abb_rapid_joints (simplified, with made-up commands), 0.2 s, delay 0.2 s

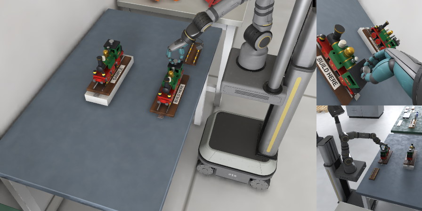R joints -42 -2 4 114 -26 39 46, 381 274 153, -3 0 -100, 96 27 -2, 15, tips 12 25 104, 20 53 104, 5 52 105. Torso joints 465. Base. Camera 100 1338 1061, 22 -64 -74, -95 -31 -1
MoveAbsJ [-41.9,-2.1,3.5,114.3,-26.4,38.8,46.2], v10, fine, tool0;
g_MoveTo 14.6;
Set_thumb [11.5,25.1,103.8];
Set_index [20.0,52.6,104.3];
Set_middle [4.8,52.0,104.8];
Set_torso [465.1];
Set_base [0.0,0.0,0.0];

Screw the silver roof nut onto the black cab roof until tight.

MoveAbsJ [-50.7,15.3,4.5,93.5,-38.7,78.2,105.6], v500, fine, tool0;
g_MoveTo 0.0;
Set_thumb [13.5,35.8,100.6];
Set_index [19.0,48.1,103.0];
Set_middle [4.7,46.1,102.5];
Set_base [0.0,-0.1,0.0];
